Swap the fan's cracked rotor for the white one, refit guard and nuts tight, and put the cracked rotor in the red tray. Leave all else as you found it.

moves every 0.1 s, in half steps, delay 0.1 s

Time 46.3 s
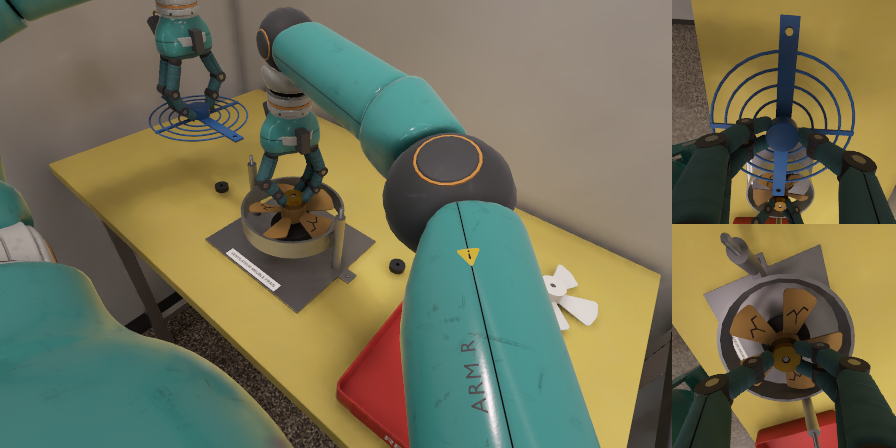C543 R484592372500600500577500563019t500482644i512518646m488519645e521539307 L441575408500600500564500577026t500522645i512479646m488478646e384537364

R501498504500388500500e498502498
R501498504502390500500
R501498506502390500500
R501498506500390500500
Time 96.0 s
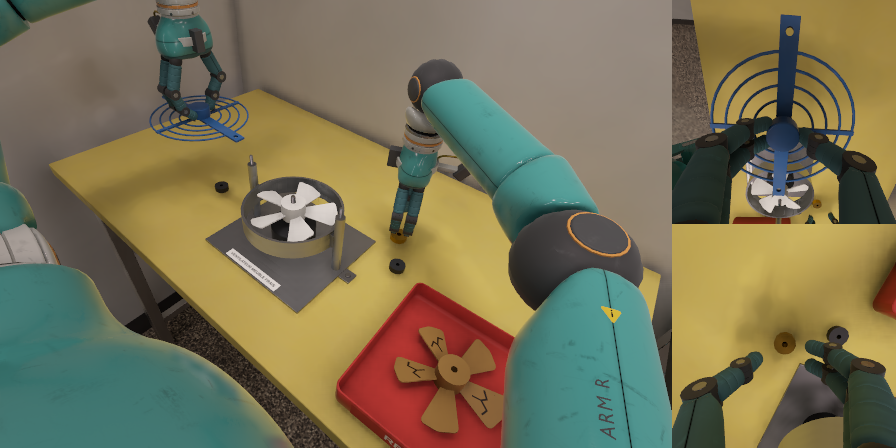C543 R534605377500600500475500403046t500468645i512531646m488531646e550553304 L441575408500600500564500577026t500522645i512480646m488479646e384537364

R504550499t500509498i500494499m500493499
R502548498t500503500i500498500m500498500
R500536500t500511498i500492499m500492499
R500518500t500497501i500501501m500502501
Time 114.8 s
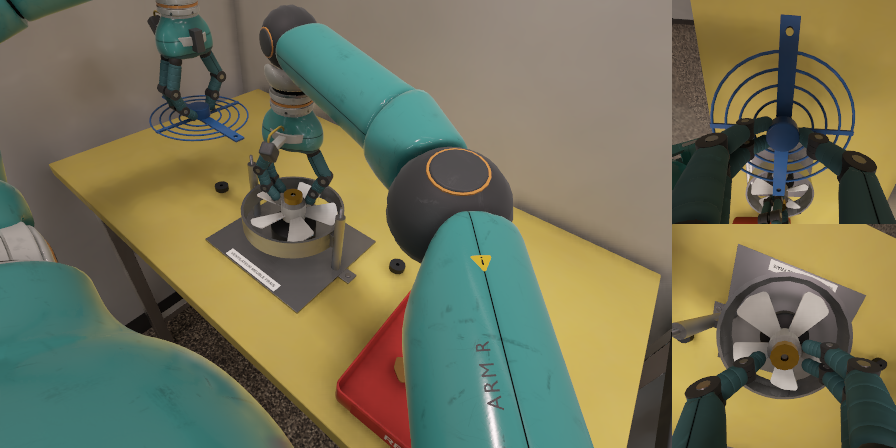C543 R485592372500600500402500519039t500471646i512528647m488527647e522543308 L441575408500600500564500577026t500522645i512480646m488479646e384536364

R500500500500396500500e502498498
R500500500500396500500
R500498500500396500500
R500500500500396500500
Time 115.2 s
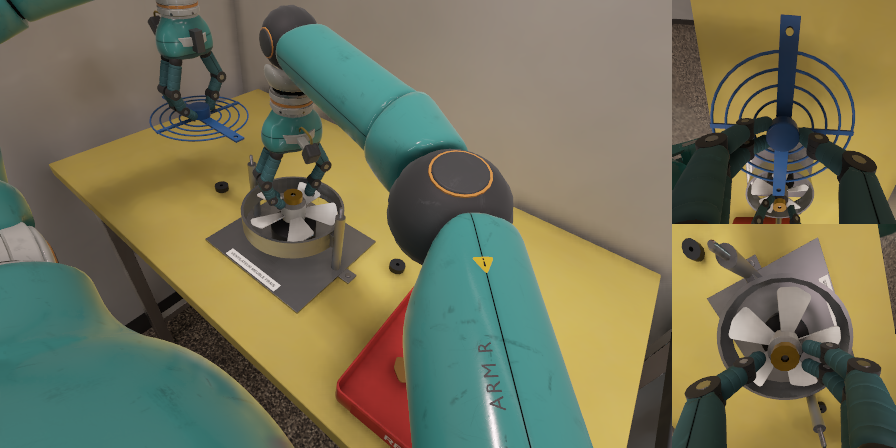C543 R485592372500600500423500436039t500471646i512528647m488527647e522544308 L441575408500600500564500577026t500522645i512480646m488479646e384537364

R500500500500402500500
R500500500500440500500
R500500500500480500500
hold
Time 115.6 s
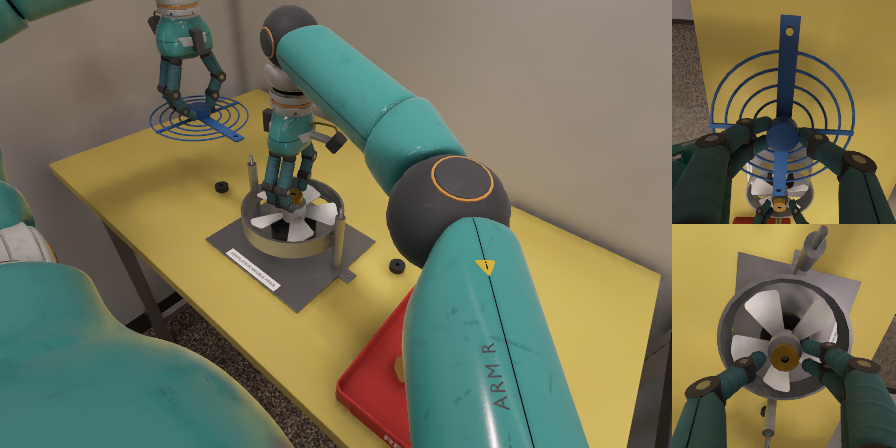C543 R485592372500600500460500408039t500471646i512528647m488527647e522545308 L441575408500600500564500577026t500522645i512480646m488479646e384537364

R500500500500500500500
hold
Rt500505500i500496500m500495500
Rt500506500i500495500
Rt500506500i500495500m500494500
Rt500506500i500495500m500494500
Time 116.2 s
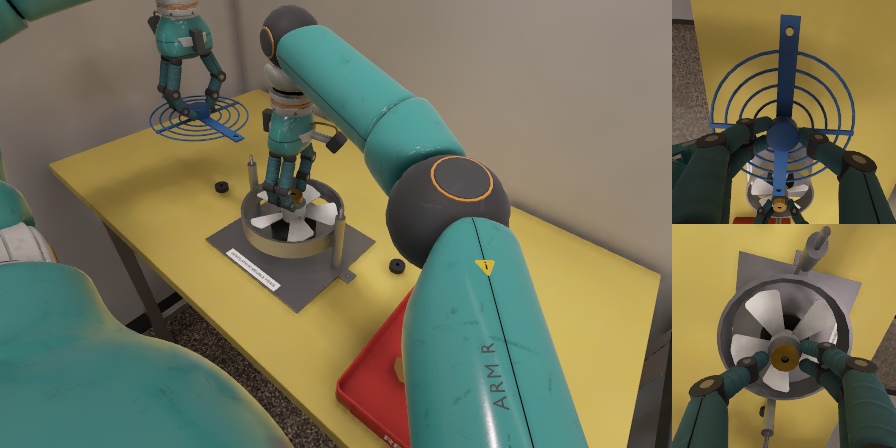C543 R485592372500600500460500408031t500476646i512524647m488523647e522545308 L441575408500600500564500577026t500522645i512480646m488479646e384537364

Rt500506500i500495500m500494500
Rt500503500i500495500m500499500
Rt500500499i500495500
Rt500506498i500497499m500495498
Rt500514495i500492497m500489496
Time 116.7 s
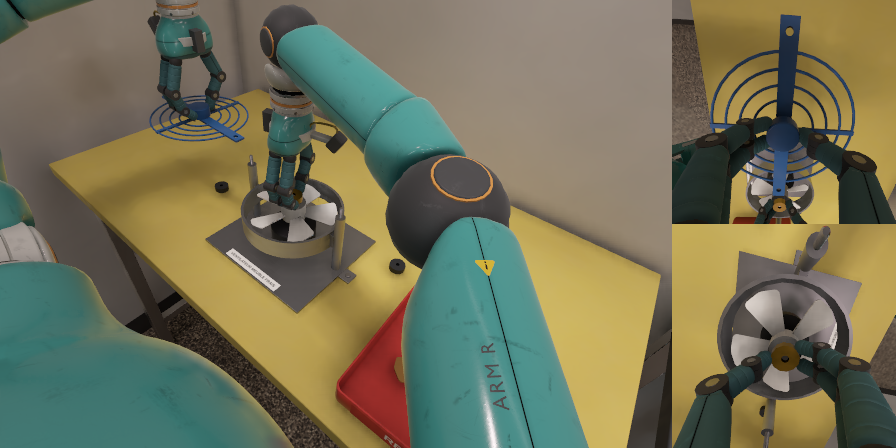C543 R485592372500600500460500408023t500480646i512519647m488520647e522545308 L441575408500600500564500577026t500522645i512480646m488479646e384537364

Rt500518493i500489495m500486495
R500500500500506500500i500489496
R500500498500534500500e500492500
R500500498500566500500t500516494
R500498500500590500500m500487496
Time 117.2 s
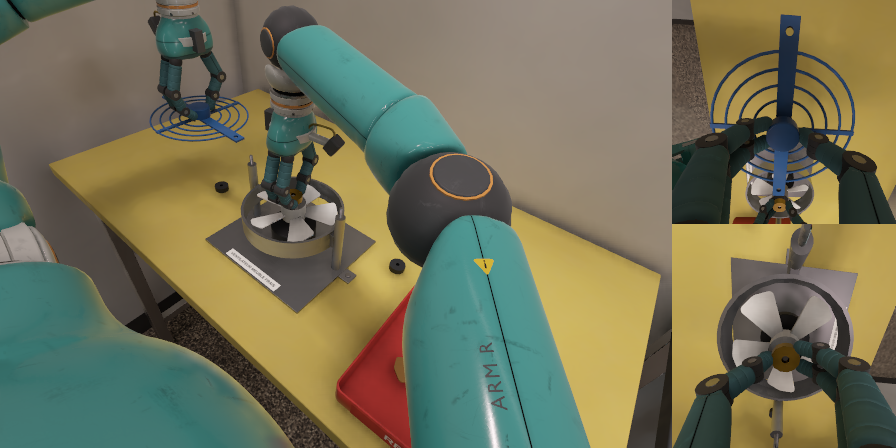C543 R485592373500600500444500417021t500481645i512518646m488520646e522544308 L441575408500600500564500577026t500522645i512480646m488479646e384537364

R500498500500604500500
R498500500500610500500e498492498
R498500500500610500500
R498500500500610500500t500517494i500489496m500487496
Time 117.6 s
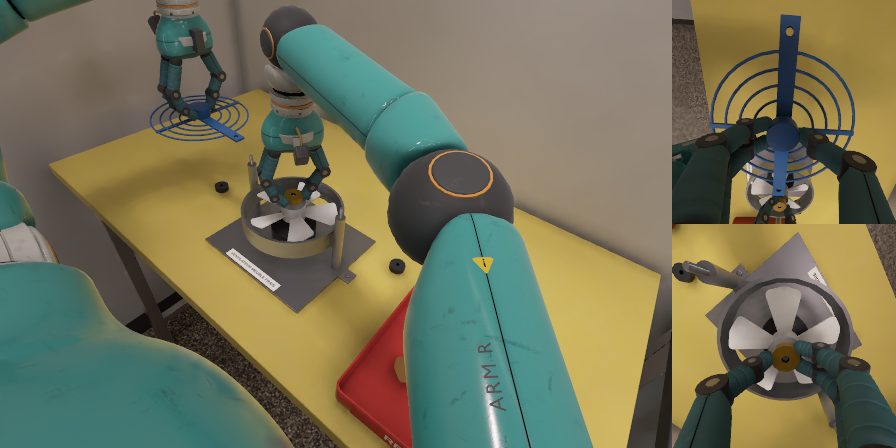C543 R485592372500600500400500491021t500481645i512518646m488519646e522543308 L441575408500600500564500577026t500522645i512480646m488479646e384537364

R500500502500610500500t500519492i500487495m500485495
R500500502500612500500t500521491i500485495m500484495e496492497
R500500502500612500500t500522490i500485494m500483494
R500500502500610500500
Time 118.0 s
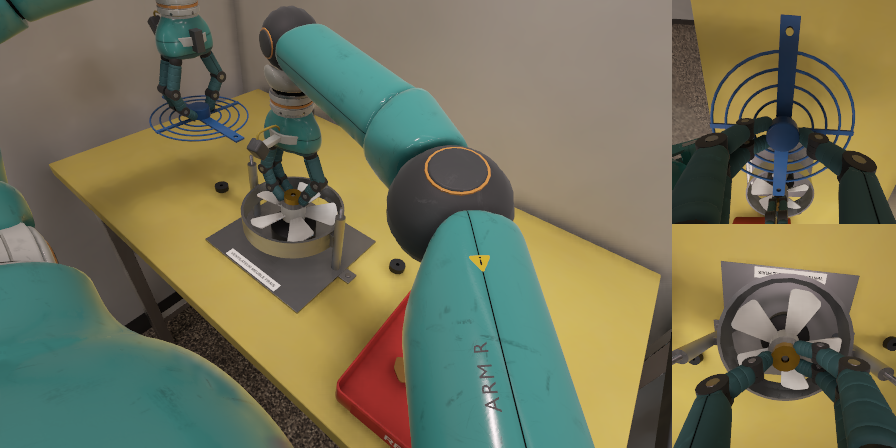C543 R485592372500600499427500568021t500481645i512518646m488518646e522542308 L441575408500600500564500577026t500522645i512480646m488479646e384537364

R500500502502610500500m500484494
R500500502502610500500
R501500504500610500500e497492495
R501498504500612500500
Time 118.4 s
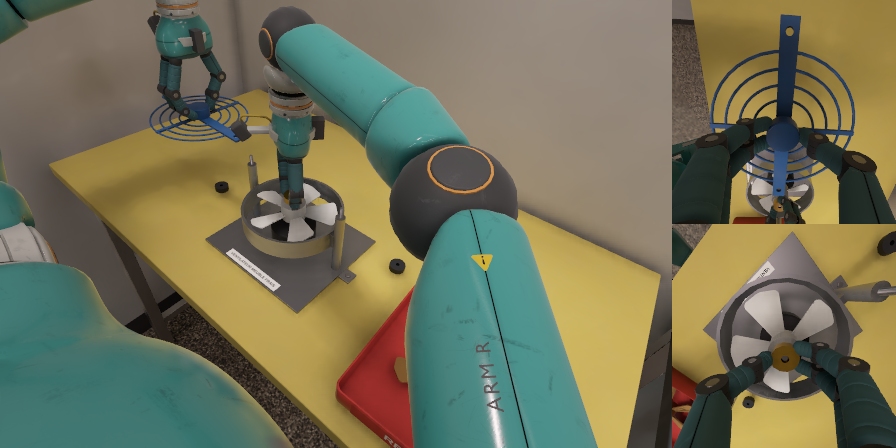C543 R485592372500600500490500600021t500481645i512518646m488518646e522542308 L441575408500600500564500577026t500522645i512480646m488479646e384537364

R501498504500612498500
R502500502502612500500
R504500503502612500500e502488498
R504498503500610500500
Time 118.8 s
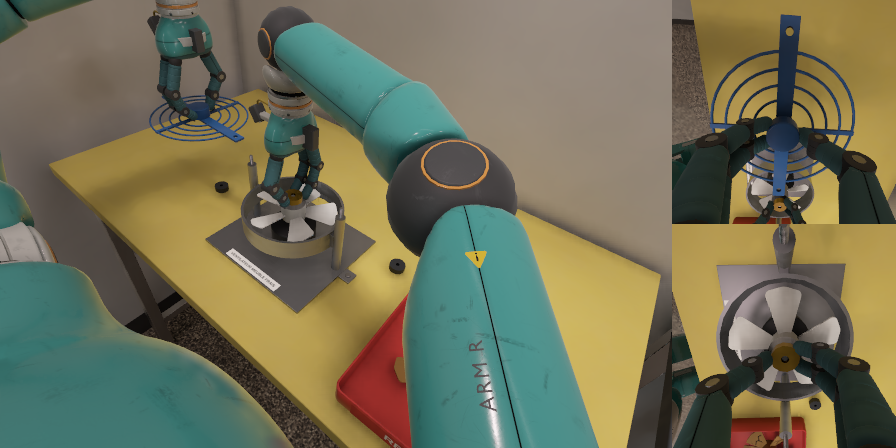C543 R485592372500600500575500566021t500481645i512518646m488518646e521540307 L441575408500600500564500577026t500522645i512480646m488479646e384537364

R504498503500610498500
R504500503500610500500
R504500503502612500500
R504498501500610498500e499492496
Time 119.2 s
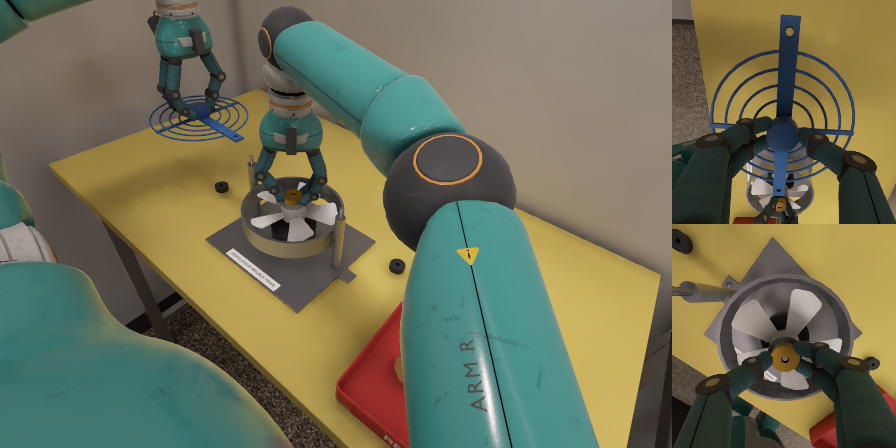C543 R485592372500600500599500488021t500481645i512518646m488518646e521539307 L441575408500600500564500577026t500522645i512480646m488479646e384537364

R504498501500602498500
R504498501500564500500
R504498501500522500500
hold
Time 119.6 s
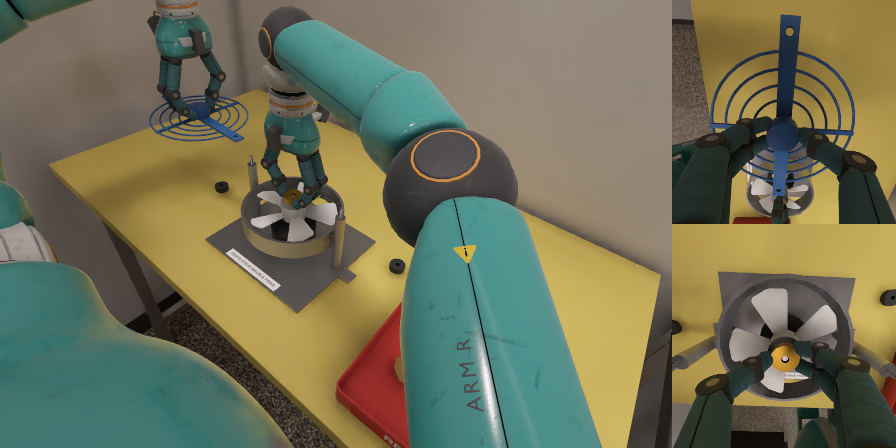C543 R485592372500600500582500443021t500481645i512518646m488518646e520539307 L441575408500600500564500577026t500522645i512480646m488479646e384537364

hold
R502498498500498500500t500512496i500493498m500492498
R502498498500492500500t500499500i500499500m500499500
R502500498500478500500t500498500i500501500m500501500
R502500498500462498500t500498500i500503500m500503500
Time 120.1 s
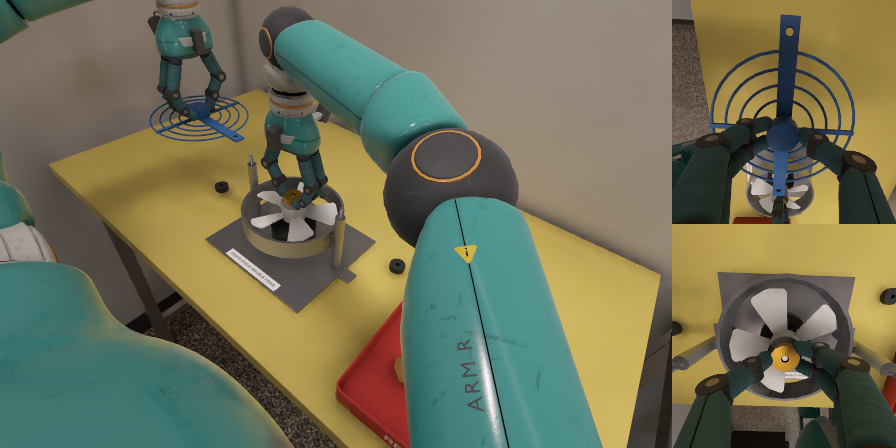C543 R485592372500600500583500445022t500479646i512518646m488519647e521538307 L441575408500600500564500577026t500522645i512480646m488479646e384537364

R500500500500434498500t500498500i500504500m500504500e498498498
R498500500500408500500t500495499i500507500m500507500
R500500500500396500500t500494499i500506500
R500500498500394500500i500505500
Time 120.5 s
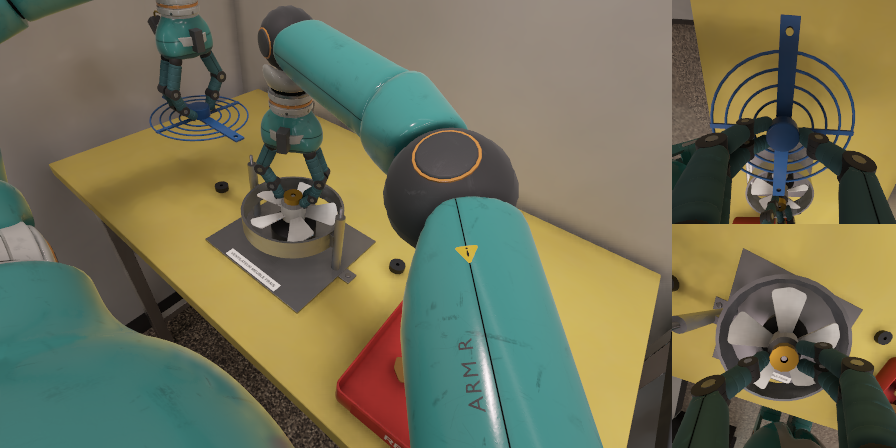C543 R485592372500600500599500489030t500475646i512522646m488523647e521539307 L441575408500600500564500577026t500522645i512480646m488479646e384536364

R500500500500394500500t500498500e502504502
R500500500500396500500
R500500500500396500500t500501500
R500500500498396500500e496504499
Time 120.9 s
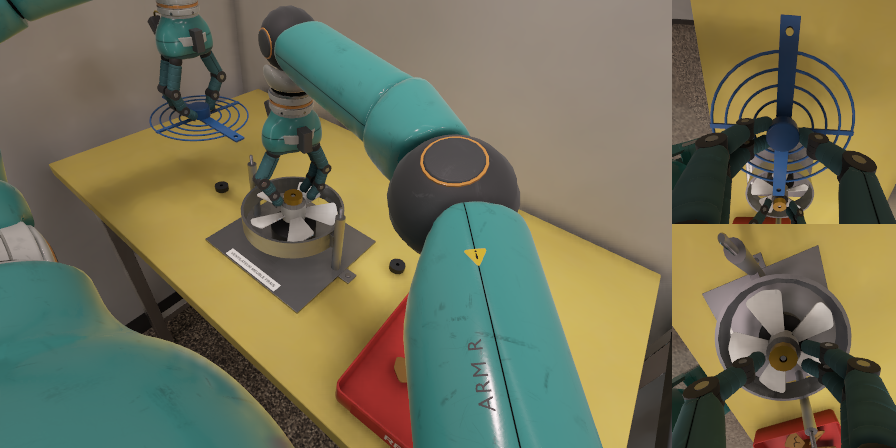C543 R485592372500600500570500571039t500471645i512527646m488527647e522541307 L441575408500600500564500577026t500522645i512480646m488479646e384536364

R500500500498396500500
R500500500500394500500
R500500500500396500500
R500500500500394500500e500500500
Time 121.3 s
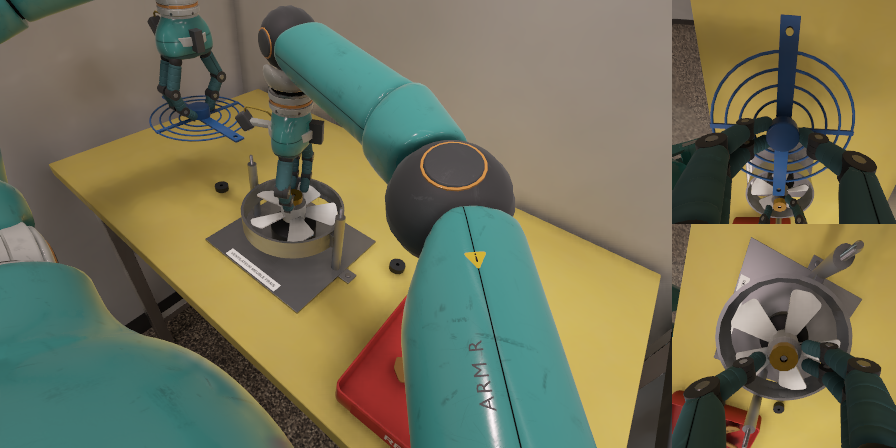C543 R485592372500600500498500600039t500471645i512527646m488527647e522542308 L441575408500600500564500577026t500522645i512480646m488479646e384537364

R500500500500394500500
R500500500500394500500
R500500500498396500500
R500500500500396500500
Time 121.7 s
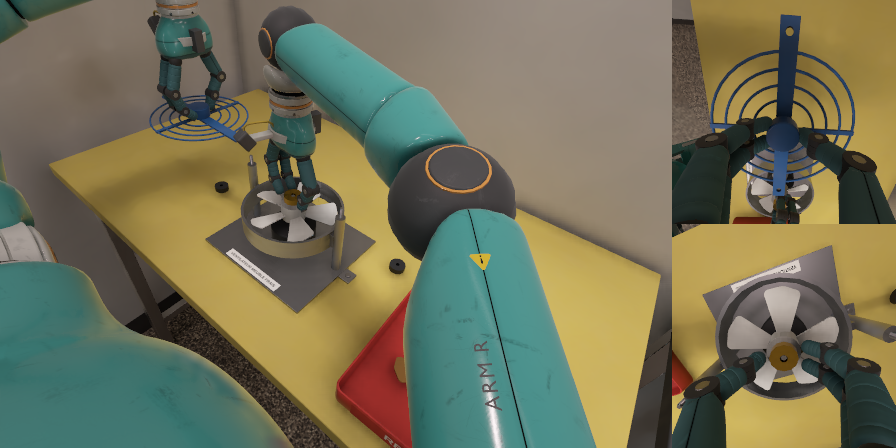C543 R485592372500600500427500569039t500471645i512527646m488527647e522543308 L441575408500600500564500577026t500522645i512480646m488479646e384537364

R500500500500394500500e502502500
R502500500500396500500
R500500500500396500500
R500502498500396500500e502500502
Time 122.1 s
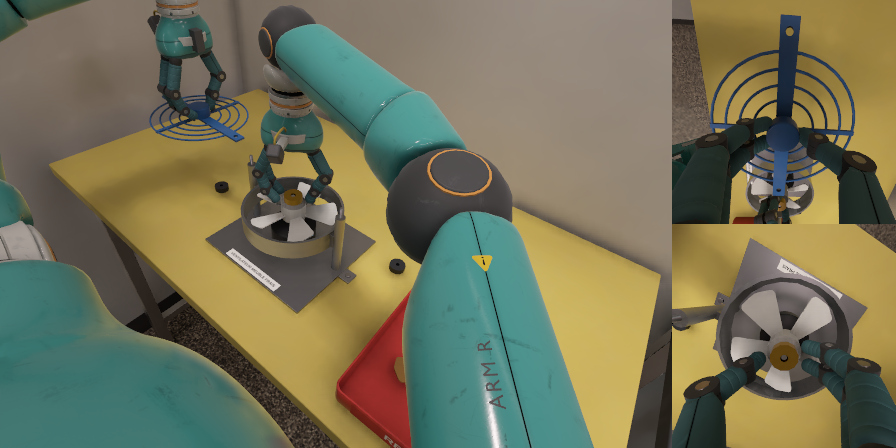C543 R485592372500600500400500496039t500471645i512527646m488527647e522544308 L441575408500600500564500577026t500522645i512480646m488479646e384536364

R500500500500396500500
R500498500500394500500
R498500500500394500500
R500500500500402500500
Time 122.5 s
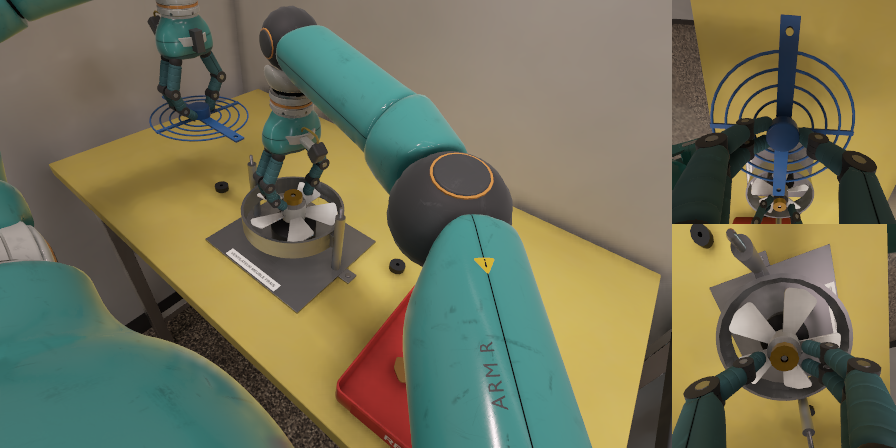C543 R485592372500600500433500426039t500471645i512527646m488527647e522544308 L441575408500600500564500577026t500522645i512480646m488479646e384536364

R500500500500440500500
Re500494498
R500500500500496500500
hold
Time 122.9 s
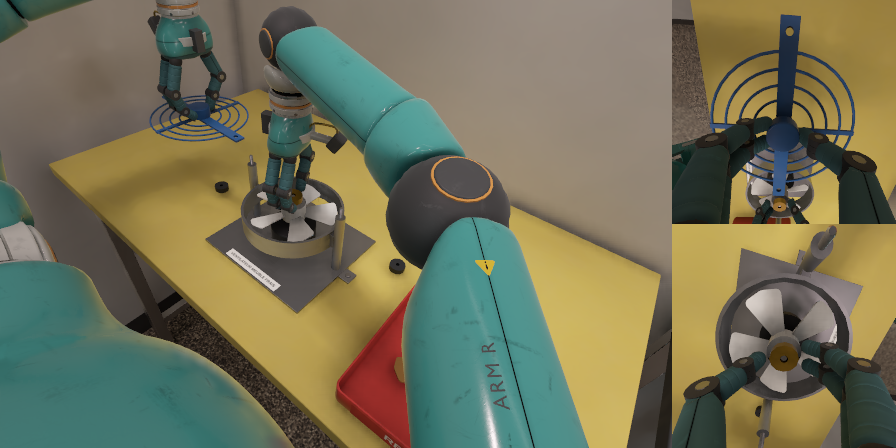C543 R485592372500600500464500407039t500471645i512527646m488527647e522544308 L441575408500600500564500577026t500522645i512480646m488479646e384537364

hold
Rt500504500i500496500m500495500
hold
Rt500504500i500496500m500495500
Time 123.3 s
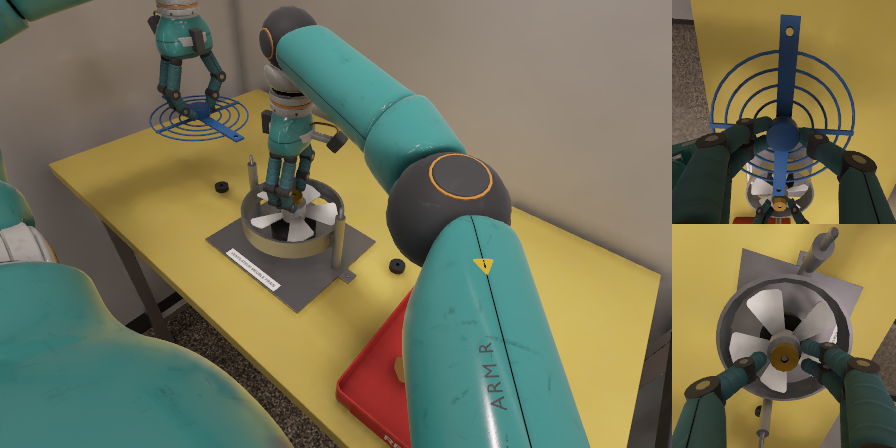C543 R485592372500600500465500406033t500474645i512525646m488524647e522544308 L441575408500600500564500577026t500522645i512480646m488479646e384537364

Rt500504500i500496500m500494500
Rt500504500i500496500m500495500
Rt500504500i500496500m500494500
Rt500499500i500496500m500499499
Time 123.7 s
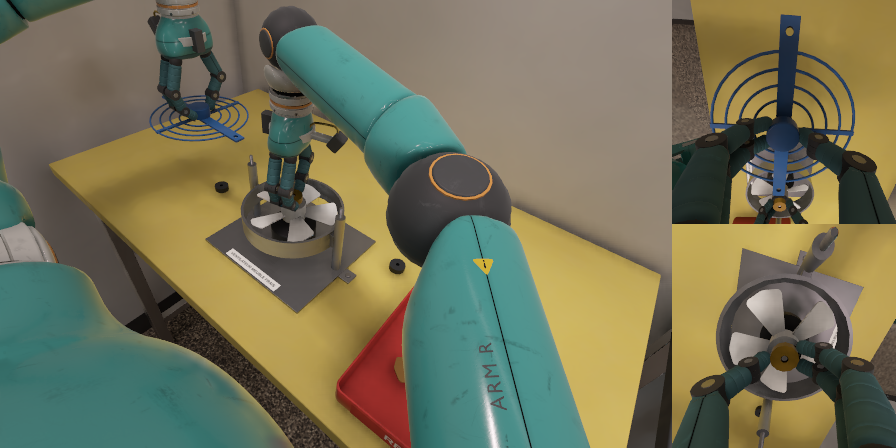C543 R485592372500600500465500406026t500477645i512521646m488520647e522544308 L441575408500600500564500577026t500522645i512480646m488479646e384537364

Ri500496500m500500499
Ri500496500
Rt500508498i500496499m500493498
R500500500t500520493i500487495m500484495
Rt500521492i500486494m500483494
R500500500500506500500t500521491i500484493m500482493
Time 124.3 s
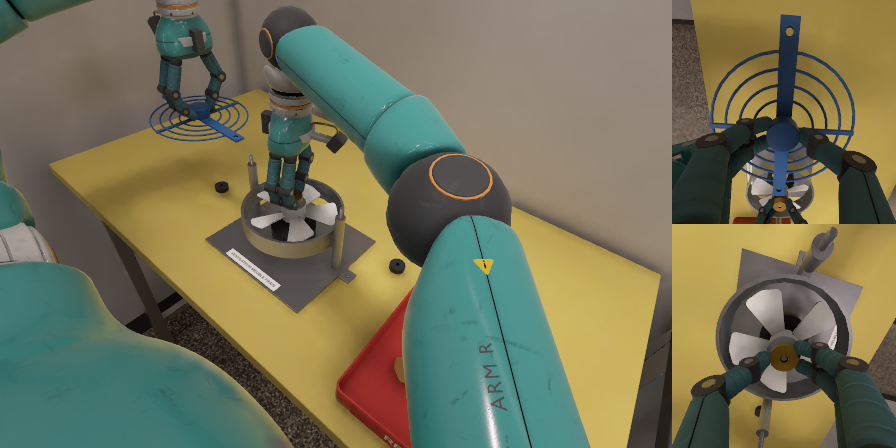C543 R485592372500600500465500406022t500479645i512517646m488518646e522544308 L441575408500600500564500577026t500522645i512480646m488479646e384537364

R500500500500536500500t500524489i500482492m500480492
R500500500500568500500t500526488i500481492m500478491
R500500500500588500500
R500498500500600500500e500494498
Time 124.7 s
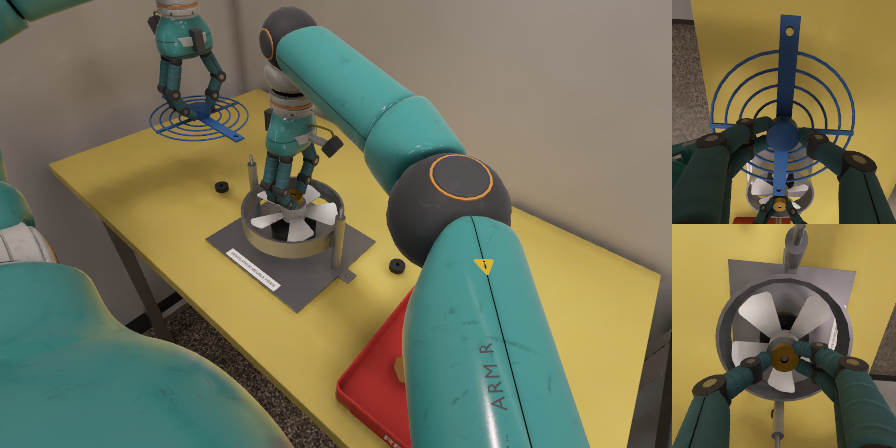C543 R485592372500600500441500419021t500479645i512517646m488518646e522544308 L441575408500600500564500577026t500522645i512480646m488479646e384537364

R500498500500604500500
R500500500500604498500
R500500500500604500500e496492501
R500498500500604500500
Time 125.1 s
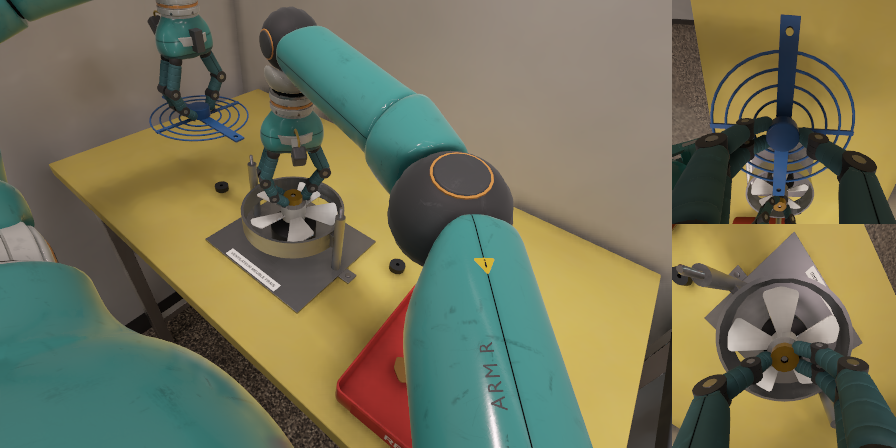C543 R485592372500600500400500493021t500480645i512517646m488518646e522543308 L441575408500600500564500577026t500522645i512480646m488479646e384537364

R500500500500604500500
R500500500500606500500
R500500500500606500500
R500500500500606500500e498490498
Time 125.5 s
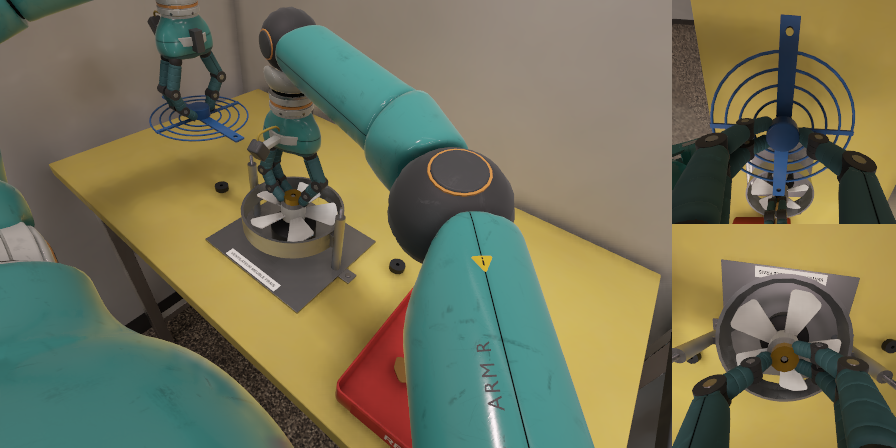C543 R485592372500600500425500566021t500480645i512517646m488518646e522543308 L441575408500600500564500577026t500522645i512480646m488479646e384537364

R500500500500604500500
R500498500500604500500
R500498500500606500500
R502500500500600500500
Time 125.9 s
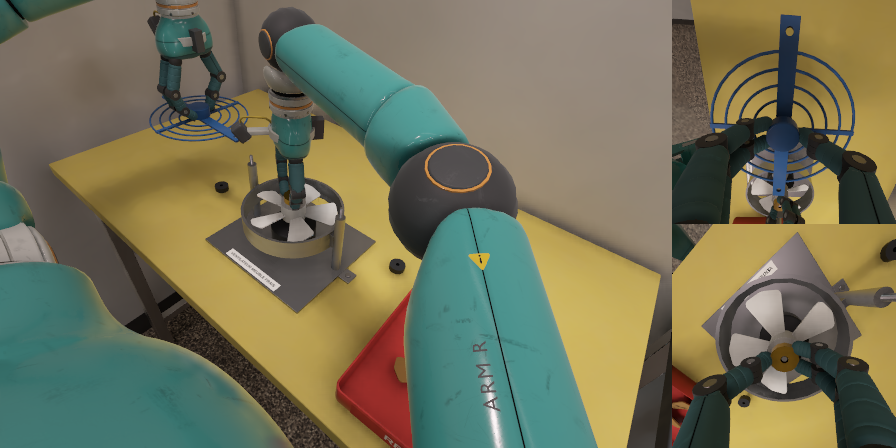C543 R485592372500600500494500600021t500479645i512517646m488518646e522542308 L441575408500600500564500577026t500522645i512480646m488479646e384537364

R502500500500580500500
R502498500500558500500e496492499
R502498500500546500500t500529486i500479491m500475489
R502498500500544500500t500532483i500476489m500472487
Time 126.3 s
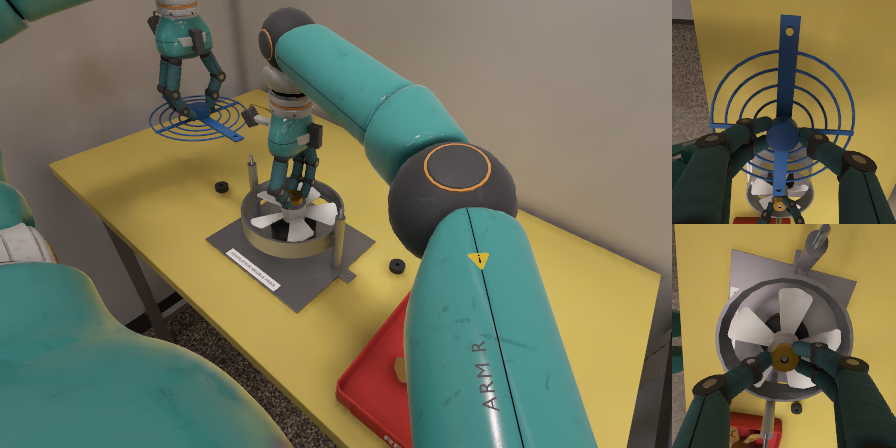C543 R485592372500600500548500588021t500479645i512516646m488518646e522541307 L441575408500600500564500577026t500522645i512480646m488479646e384537364

R502498500500544500500t500535479i500473487m500470485
R502498500500544500500
R500498500500544500500
R502498500500546500500t500535480i500474488m500470485
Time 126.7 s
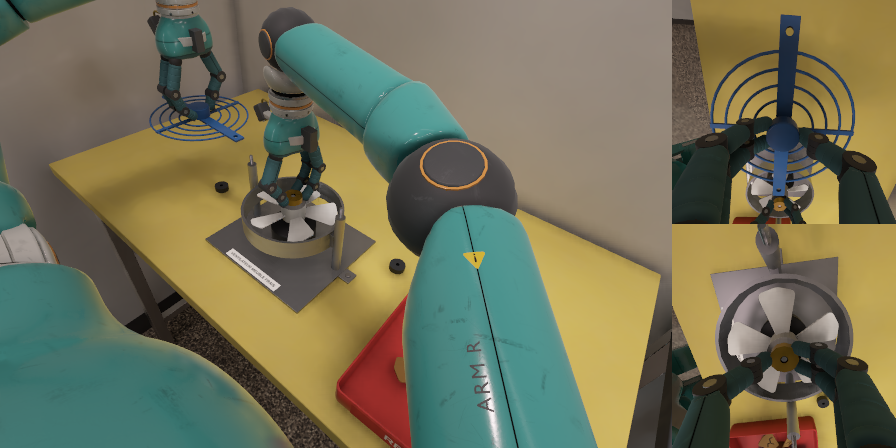C543 R485592372500600500574500567020t500480644i512516645m488518646e521541307 L441575408500600500564500577026t500522645i512480646m488479646e384537364

R502498500500546500500
R502498500500544500500e498490498
R502498498500544500500
R502498498500544500500
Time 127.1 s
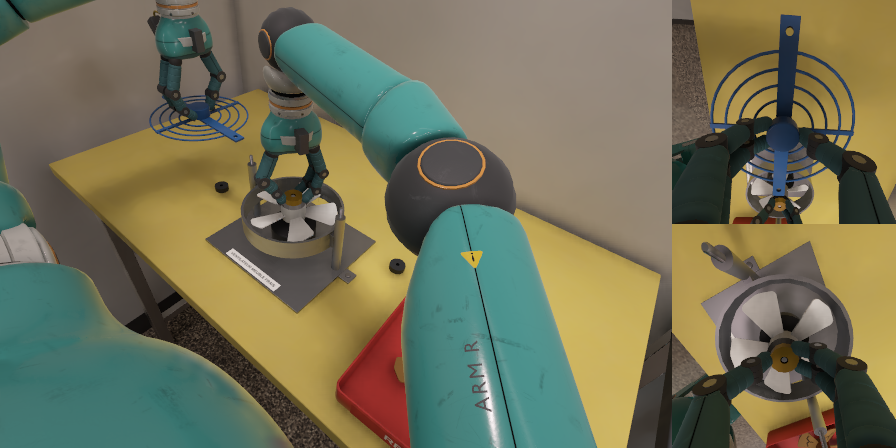C543 R485592372500600500590500543020t500480644i512515645m488518646e521540307 L441575408500600500564500577026t500522645i512480646m488479646e384537364

R502498498500534500500
R502498498500522500500
R502498498500516500500
R500500498500496500500
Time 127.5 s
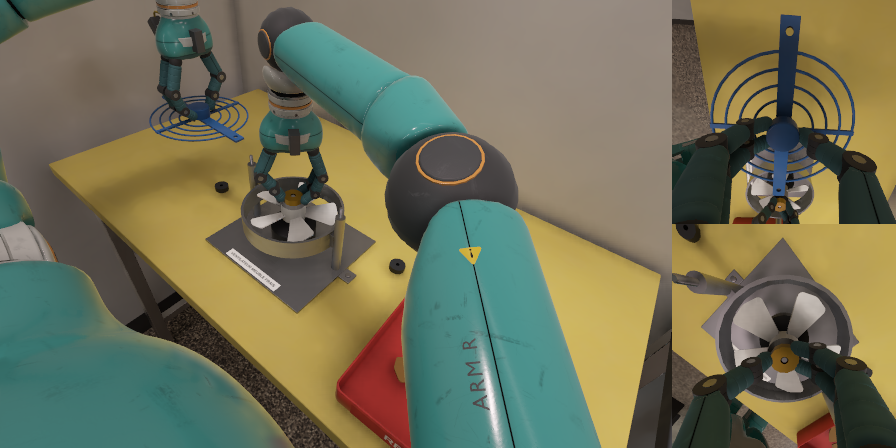C543 R485592373500600500598500520019t500480644i512515645m488518646e521539307 L441575408500600500564500577026t500522645i512480646m488479646e384537364

hold
hold
hold
hold
Rt500524489i500484493m500479491
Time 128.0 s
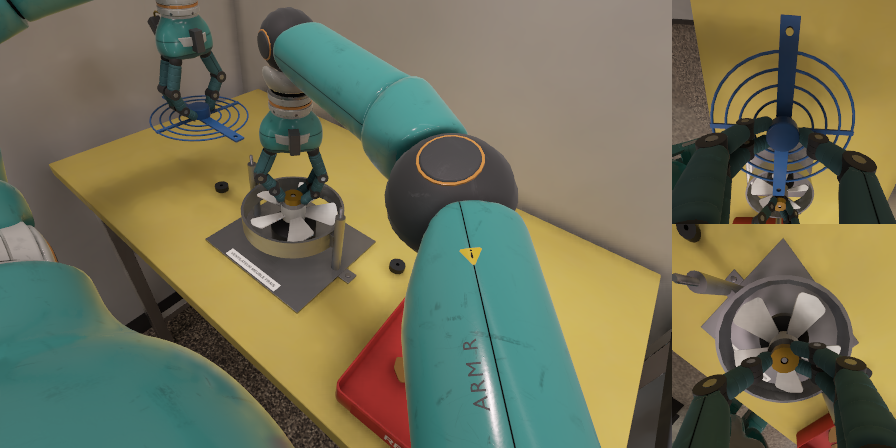C543 R485592373500600500598500521020t500480644i512515646m488518646e521540307 L441575408500600500564500577026t500522645i512480646m488479646e384537364

Rt500506498i500496499m500495499
Rt500499500i500501500m500501500
R500496498498496502500t500498500i500502500m500502500
R500478498498478502500t500497500i500503500m500503500
R502456498500456500500t500496500i500506500m500506500 L502500498
R513434496500430500500t500494500i500510500m500507500 L509498491
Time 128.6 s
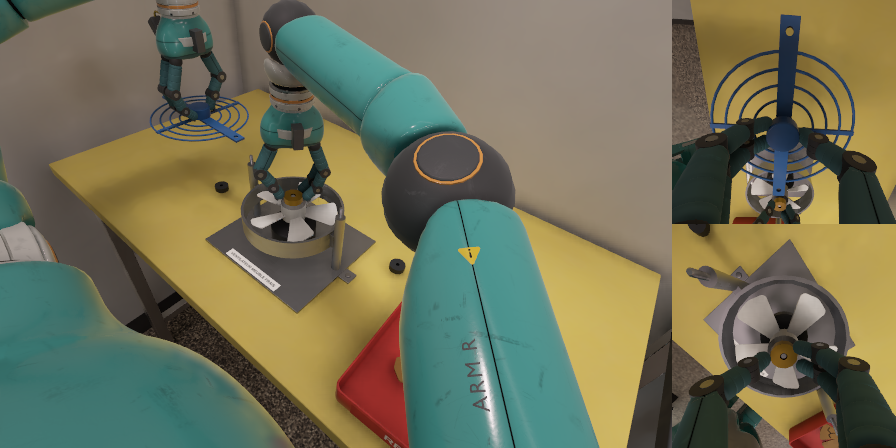C543 R485587372500600500593500537028t500476645i512519646m488522646e520538307 L441575408500600500564500577026t500522645i512480646m488479646e384536364

R528426490500410500500t500496500i500508500 L521498481
R557444482500402500500m500503500e557468486 L543498466
R583470474500398500500t500500501e596474481 L564498451
R595492469500400500500t500500501e608488479 L573498444500498500500
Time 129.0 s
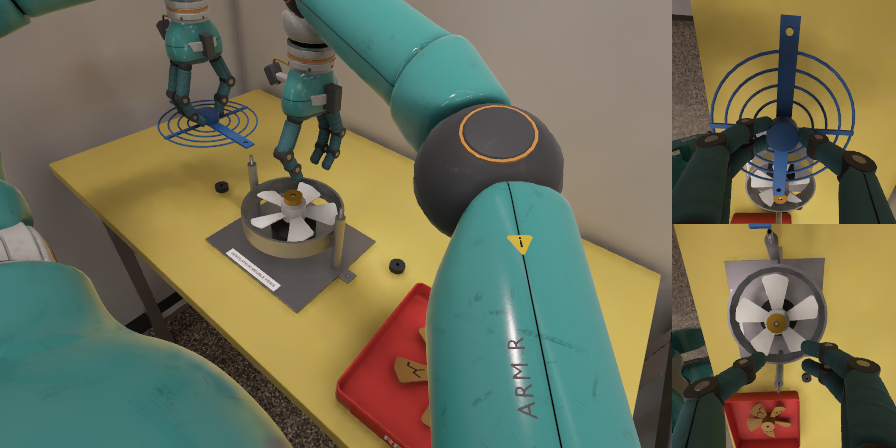C543 R494576370500600500554500584038t500472645i512526646m488527646e525533305 L448575402500600500564500577026t500522645i512480646m488479646e385534363

R595502469500400500500 L573498442
R593506469498400500500 L573498440
R595508469498398500500 L575498440
R595508469498398500500e580514467 L575498440
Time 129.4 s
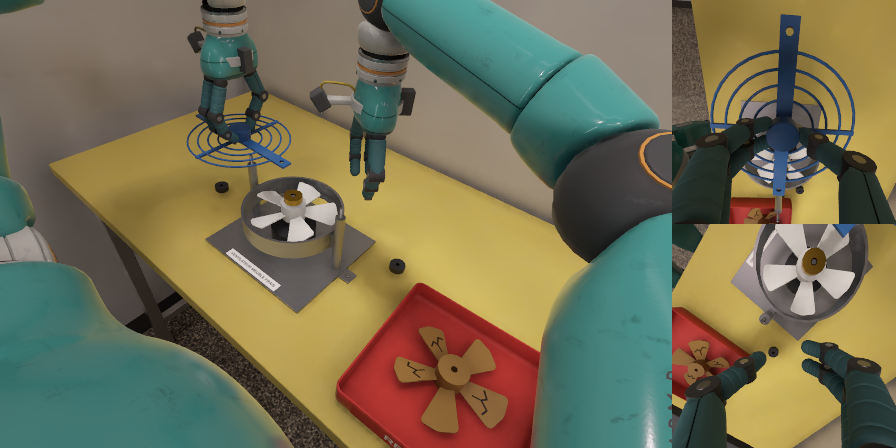C543 R515576363500600500480500598038t500472646i512527646m488527647e548533299 L464575389499600500564500577026t500522645i512480646m488479646e393524362

R591508471500400500500e574512462 L573500442
R576508475500400500500e559516470 L566502447500498498500
R557512482498404500500e542518476 L557504454
R536514489498426500500 L546508462
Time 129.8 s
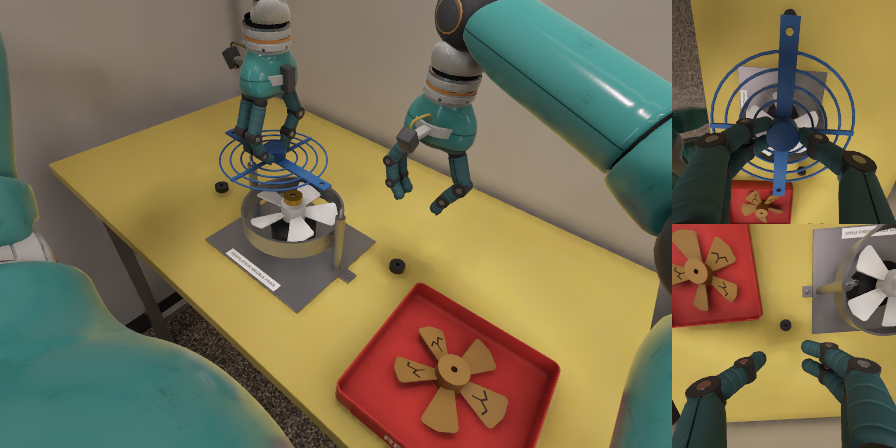C543 R535578356500600500413500550038t500472646i512527646m488527647e567537291 L481576375500600500563500578026t500522645i512480646m488479646e408513359

R517512494500454500500 L532512474
R506506499500478500500 L516514486e513502506
L505514497e502512512
L500510502e499512510
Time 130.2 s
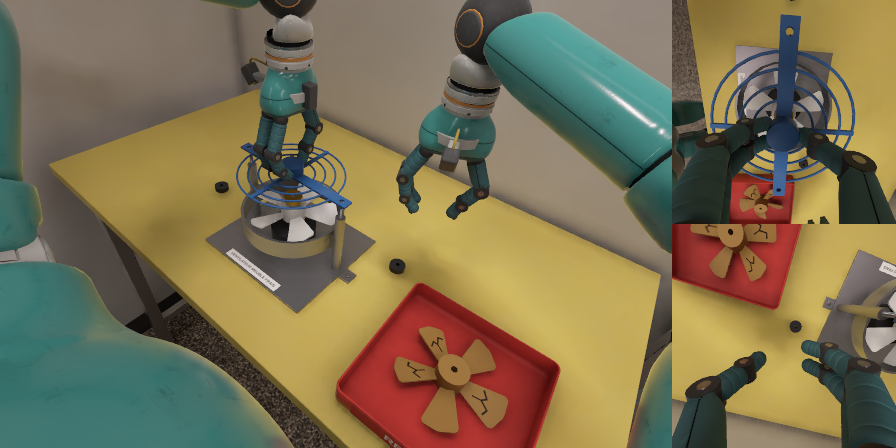C543 R537580356500600500405500530038t500472646i512527646m488527647e569539290 L485579372500600500563500578026t500522645i512480646m488479646e412512359

Le497510508
hold
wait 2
L500500500
L500502500
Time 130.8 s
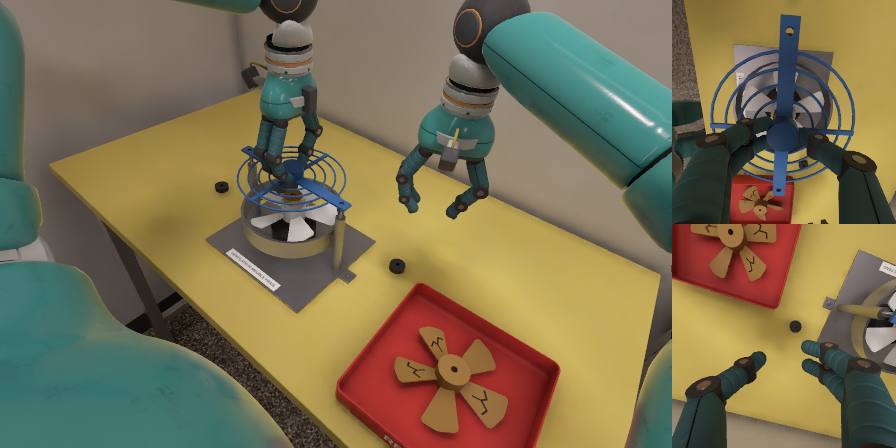C543 R537580356500600500405500530038t500472646i512527646m488527647e568539290 L485580372500600500563500578026t500522645i512480646m488479646e411514360

L498504500
L498506502
L500508502
L502510500
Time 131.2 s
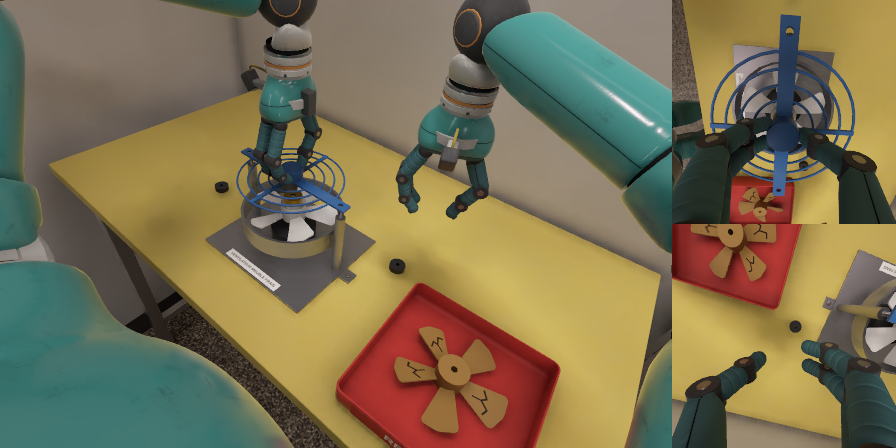C543 R537580356500600500405500530038t500472646i512527646m488527647e568539290 L485581372500600500563500578026t500522645i512480646m488479646e411514361

L500510500
L500510500
L500508500
L500508500
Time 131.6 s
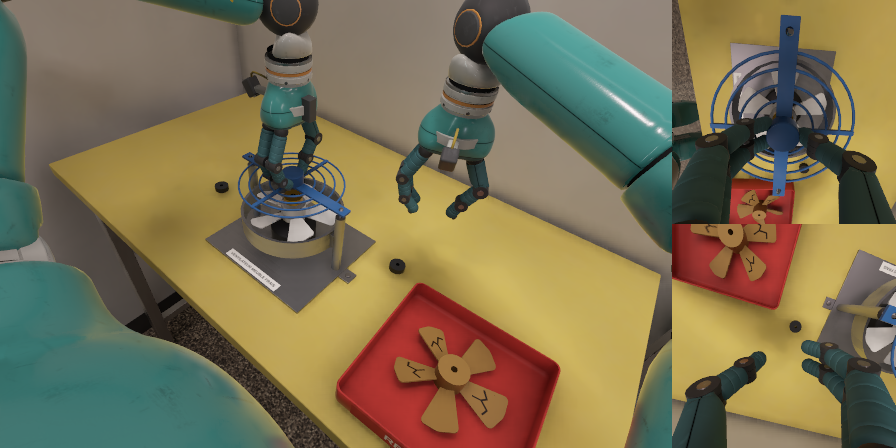C543 R537580356500600500405500530038t500472646i512527646m488527647e568539290 L485583372500600500563500578026t500522645i512480646m488479646e411514361

L500508500
L500510500
L500510500
L500508500
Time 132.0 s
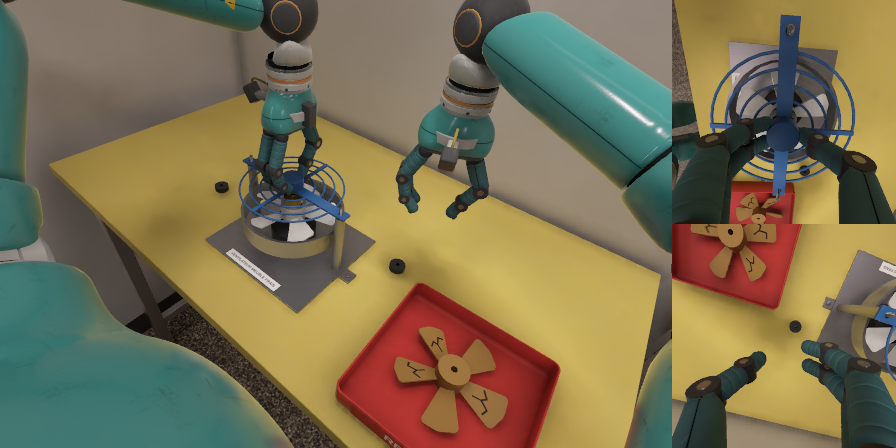C543 R537580356500600500405500530038t500472646i512527646m488527647e568539290 L485585372500600500563500578026t500522645i512480646m488479646e412515361

L500506500
L500500500
hold
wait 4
R498502500500486500500 L498500500t500488496i500509497m500509497
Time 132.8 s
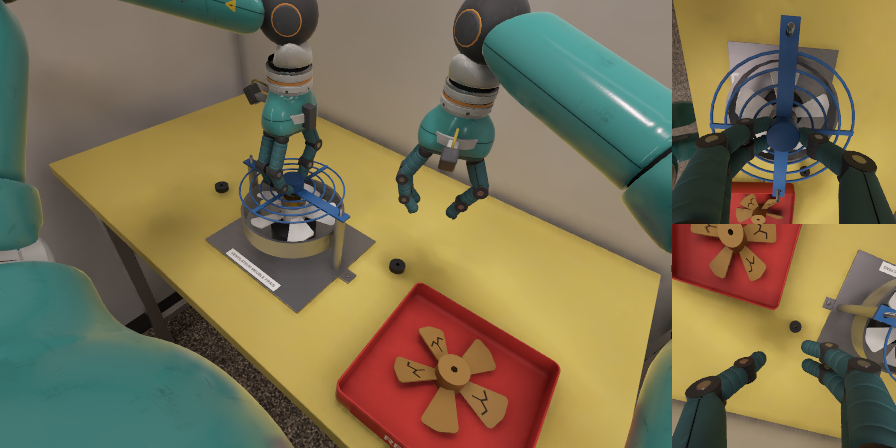C543 R537580356500600500405500530038t500472646i512527646m488527647e568539290 L485586372500600500563500578026t500522645i512480646m488479646e412515361

R496508501500468500500 Lt500498500i500502500m500502500
R493514503500442500500 Lt500501500i500499500m500499500
R492518503500416500500 L500496500t500502500i500497500m500498500
R489522505500402500500e497516508 L500480500500496500500t500503500i500496500m500496500
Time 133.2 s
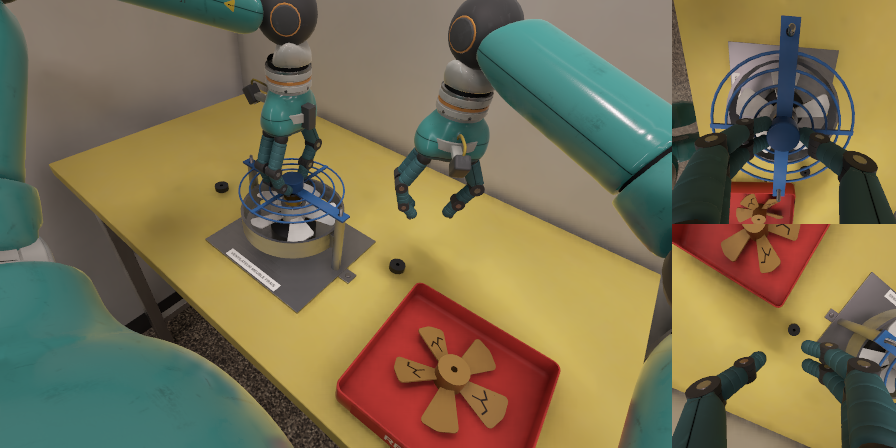C543 R536583356500600500401500488038t500472646i512527646m488527646e568542291 L485585372500600500563500578030t500525646i512478647m488477647e411515361

R487524504500398500500e497514506 L495464503500488500500t500505500i500493500m500494500
R488524502500400500500e497516506 L475458521500458500500
R490524503500406500500e499518506 L452464542500426500500
R489524505500414500500e499516504 L434478553498406500500
